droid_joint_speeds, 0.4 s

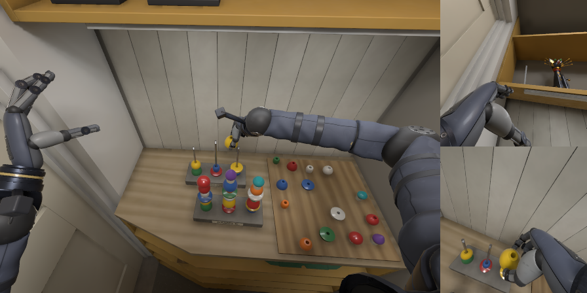R joints 68 48 -83 102 38 -63 91, 610 -189 269, 10 27 -96, 94 -35 0, 28, tips 15 17 124, 16 74 125, 7 45 62, -10 43 56, -22 41 51. L joints 4 34 -4 132 -11 -10 89, 517 182 554, 72 -69 -3, -41 -39 -82, 96, tips 15 12 123, 21 -106 124, 4 -106 125, -13 -107 122, -28 -104 102. Torso joints 895. Camera 127 -20 786, 66 -17 -73, -25 -97 0

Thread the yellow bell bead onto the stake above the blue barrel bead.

[0.08, -0.36, -0.02, -0.34, 0.04, 0.00, -0.05, 0.87, 0.001, 0.003, 0.000, 0.000, 0.000, 0.000, 0.000, 0.000, 0.000, 0.000, 0.000, 0.000, 0.000, 0.000, 0.000, 0.00, -0.01, 0.00, 0.00, -0.01, 0.00, 0.00, 0.00, 0.000, 0.000, 0.000, 0.000, 0.000, 0.000, 0.000, 0.000, 0.000, 0.000, 0.000, 0.000, 0.000, 0.000, 0.000, 0.002]
